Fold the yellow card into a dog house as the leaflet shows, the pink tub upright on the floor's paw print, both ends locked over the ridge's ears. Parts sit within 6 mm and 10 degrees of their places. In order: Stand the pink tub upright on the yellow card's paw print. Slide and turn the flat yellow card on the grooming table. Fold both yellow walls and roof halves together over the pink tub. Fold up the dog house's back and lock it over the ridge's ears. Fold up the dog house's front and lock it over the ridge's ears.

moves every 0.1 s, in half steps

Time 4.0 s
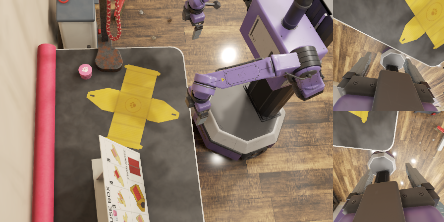C565 R563872515500600500461500592094e582814597 L565866417500600500461500592094e645792434

hold
B505500501
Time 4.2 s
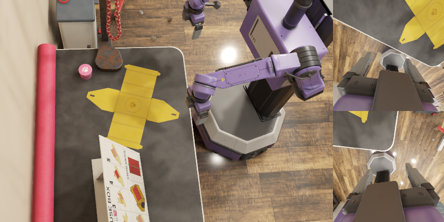C565 R563872515500600500461500592094e582814597 L565866417500600500461500592094e645792434

B518500505
B534500510
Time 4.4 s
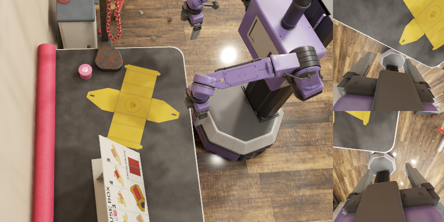C565 R560871513499600500460500592094e579814596 L562865415499600500460500592094e643792433

B546501514
B549501515
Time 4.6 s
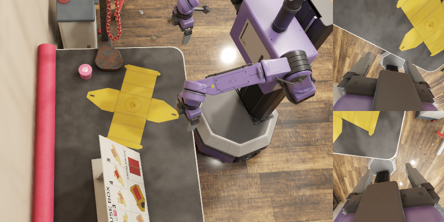C565 R549872506500600500458500591094e569814590 L554866408500600500458500591094e636792428

B542501512
B529500507
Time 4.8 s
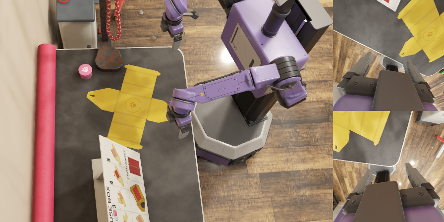C565 R540872500501600501456500590094e558814584 L547867402501600500457500590094e628792424

hold
hold
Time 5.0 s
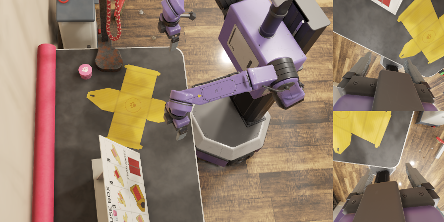C565 R539872499501600500456500590094e555814582 L546867401500600500456500590094e626792422

hold
hold
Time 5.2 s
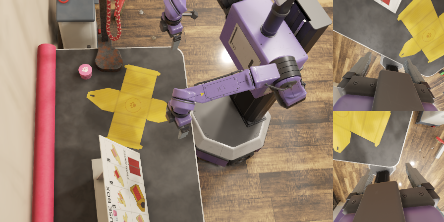C565 R541872500500600500456500590094e555814582 L547866402500600500456500590094e626792422

hold
hold
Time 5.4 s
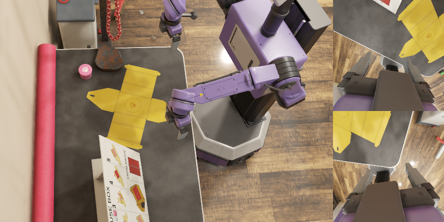C565 R540872500500600500456500590094e555814582 L546866402500600500456500590094e626792422

hold
hold
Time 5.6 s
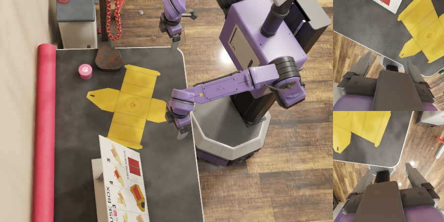C565 R540872500500600500456500590094e555814582 L547866402500600500456500590094e626792422

hold
hold
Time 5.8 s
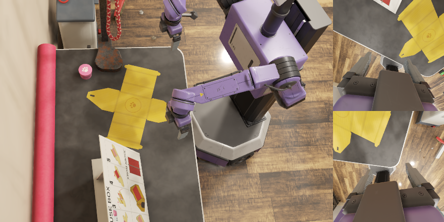C565 R540872500500600500456500590094e555814582 L547866402500600500456500590094e626792422

R472506491499502504500 L476502503492510502460
R444512485496504509500 L452504508483522505460
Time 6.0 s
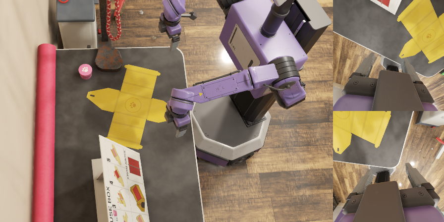C565 R538872499499600500457500590094e555814582 L545866402499600498459502591063e626792423

R410520476494506514500 L432506509476530509460
R390526472493506519500e469516473 L422510512474532510460
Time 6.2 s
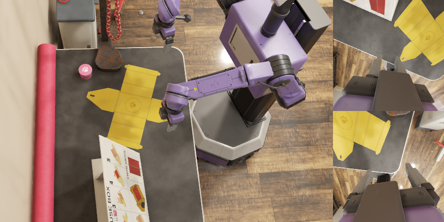C565 R530874497495600498458499591094e554814580 L539867403496600491467508594025e622794425

R378530467492508521500e466520468 L422508510472534510462
R373530466492508521500e465522464 L422506512472534510500
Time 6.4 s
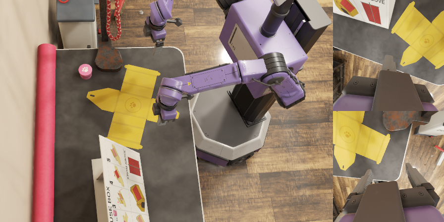C565 R520877494489599496460499592094e551816577 L532868404492598483477515596000e618796427

R373532466490508524500e466522462 L422506510472534510500
R373532466492508523500e465524460 L422508510474534510500
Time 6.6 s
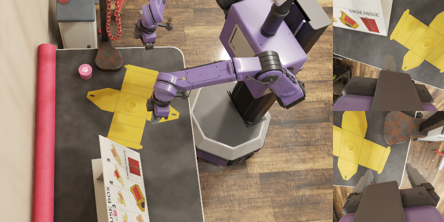C565 R509879491483598494463499593094e548817574 L526868405488596476486522596000e615798430

R373536466492508523500 L425512507474534510500
R373536466492506521500 L429514506472534510500
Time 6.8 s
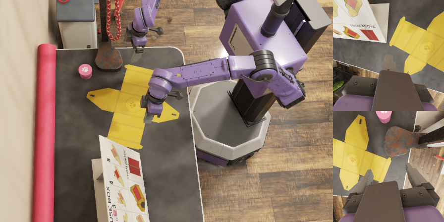C565 R498882488477597493465499594094e545819570 L519869405483594470495529595000e611800432

R373538466492506521500 L434516501472534510500e473522514
R376538467491506519500 L437520499472534510500e476522503
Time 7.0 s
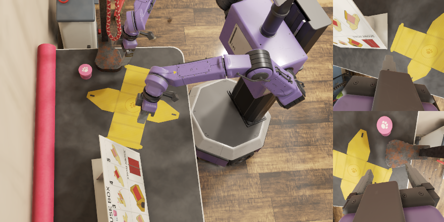C565 R488886485472595491466499594094e542822566 L513870405477591465504537593000e609802433

R376540467493506519500 L441524496474534510500e477522498
R377542465493506519500 L441532490476532509500e475526493
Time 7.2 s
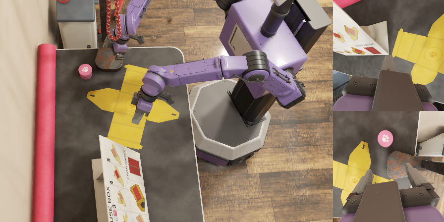C565 R477889483467594490468499595094e539825561 L508873405471587460512544589000e606804433

R378542467493506519500 L436552481483522507500e461544482
R382542468493506519500 L433572471491512505500e447566474
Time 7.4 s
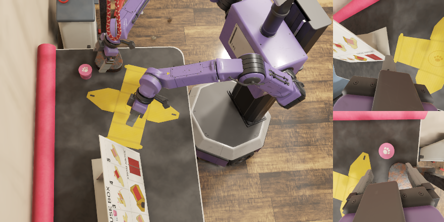C565 R467893480462592489470499595094e537828555 L503877404466584458517549586000e604807432

R394538472494506516500 L440590459
R414532475494504514500 L453596453
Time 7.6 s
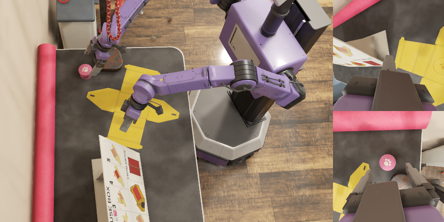C565 R458896477458590488472500596094e535832549 L498885400466584458517550585000e598814430

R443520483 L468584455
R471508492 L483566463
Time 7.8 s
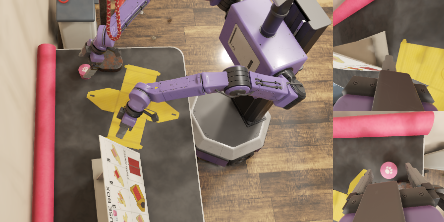C565 R454898476456589487472500596094e534835545 L495892396466584458517550585000e595820427

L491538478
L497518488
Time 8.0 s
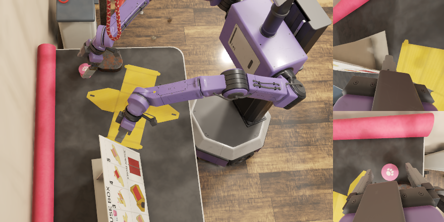C565 R453898476456589487472500596094e534836544 L494896395466584458517550585000e593823426

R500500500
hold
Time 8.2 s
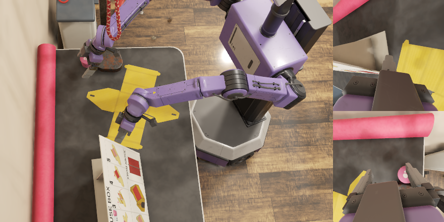C565 R453898476455589487472500596094e534836544 L494896394465584458517550585000e593824426

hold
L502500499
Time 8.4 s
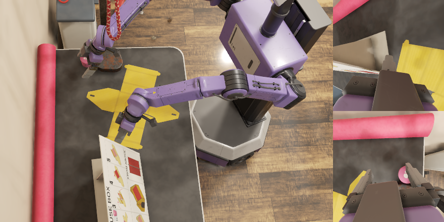C565 R453898476455588487472500596094e534836544 L494896394465584458517550585000e593824426

R499514504
R496540516
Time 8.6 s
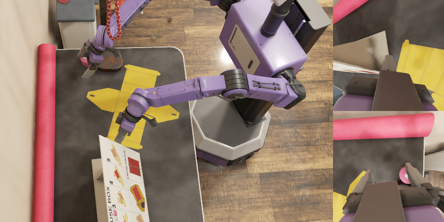C565 R453899476455588487472500596094e533836544 L494896394465584458517550585000e593824426

R495562524e492526517
R493570527501502502500e492530517
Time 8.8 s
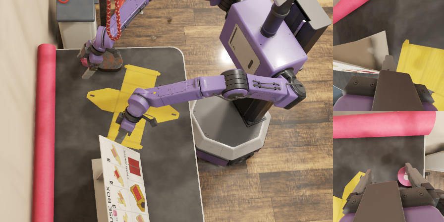C565 R452903478454588487472500596093e533838545 L495896394465584458517550585000e593824426

R497566524
R495572520
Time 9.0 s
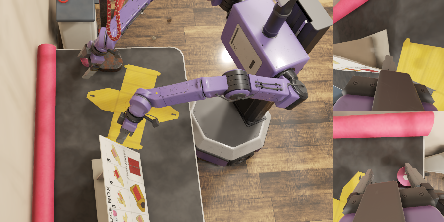C565 R452903478451586488471497596092e533838546 L496895393465584458516550585000e593824426

R495574520498502492461
R488512503499500498500 B500500500
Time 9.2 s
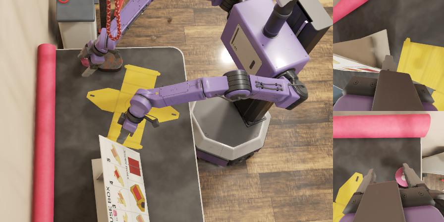C565 R452903481449586491472494596066e533838546 L496895394465584458516550585000e593824426

R492512494497500497512
R499512473 L491508496
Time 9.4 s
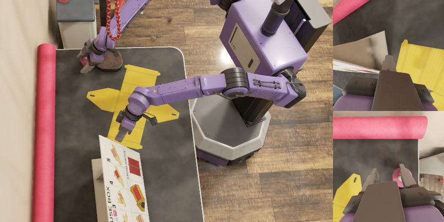C565 R451903481449586491472494596062e533837546 L495895395465584457517550585000e593824426

R501514481494500495500 L500504487
hold
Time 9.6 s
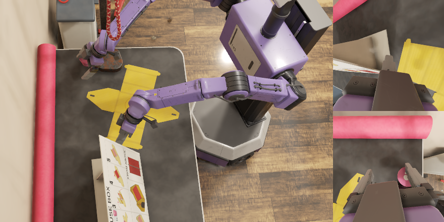C565 R451903477449586491471494596092e533837544 L495896393465584458516550585000e593824426

R497512505 L497498505
R498510507 L494502508
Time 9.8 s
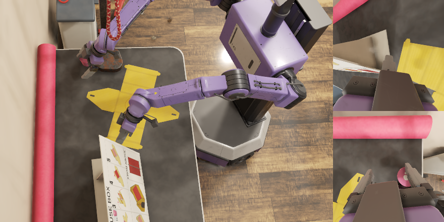C565 R451903478450586489471495596091e533837544 L495895394465584458516550585000e593824426

R499510502
R496508501
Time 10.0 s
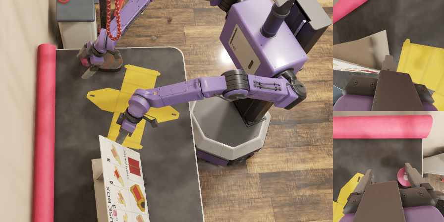C565 R452903478450586489471495596092e533837545 L495896393465584458517550585000e593824426

R496506501
R499504502
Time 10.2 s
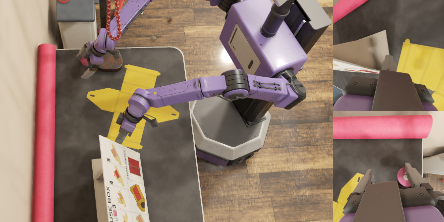C565 R451903478450586489471496596092e533837545 L495896394465584458517550585000e593824426

R500502500
hold
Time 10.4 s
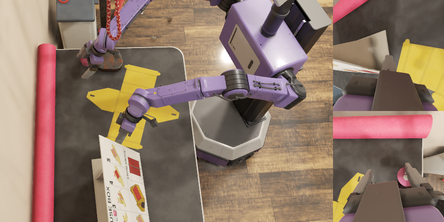C565 R452903478451586489471496596092e533837545 L495896394465584458517550585000e593824426

hold
R500484508498504499500
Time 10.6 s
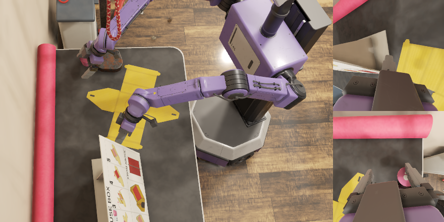C565 R452903478451586489471496596092e533837545 L495896394465584458517550585000e593824426

R501470518496510499500
R504468536494522502500e507476531
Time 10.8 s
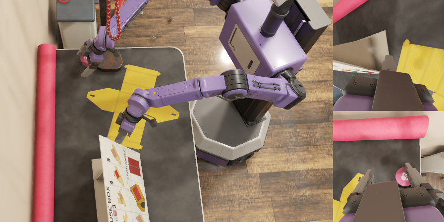C565 R451901479451586489473497596092e534836546 L494896394466584458517550585000e593824426

R509480554494534502500e506478536
R510492562494540502500
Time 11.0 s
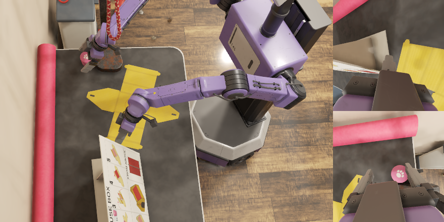C565 R452898484449586493485499599092e534834549 L495896394466584458517550585000e593824426

R507498560494540502500 L500500500
R507500544496528501500
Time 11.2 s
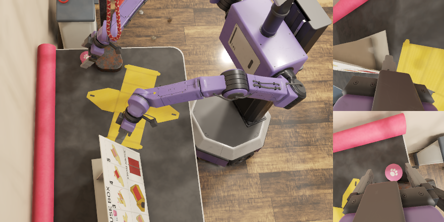C565 R453898489448585497496501600092e535832552 L495896394466584458517550585000e593824426

R503500524
R503500510
